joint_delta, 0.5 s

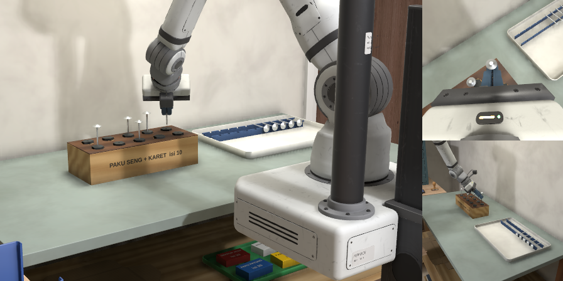R joints -16 31 119 -96 32 135, 635 42 128, 60 -38 -70, -53 -85 0, 2. Torso joints 574. Base. Camera -813 948 506, 78 -56 -26, -58 -81 0

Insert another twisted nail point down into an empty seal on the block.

R481461582455515574498 B500500500
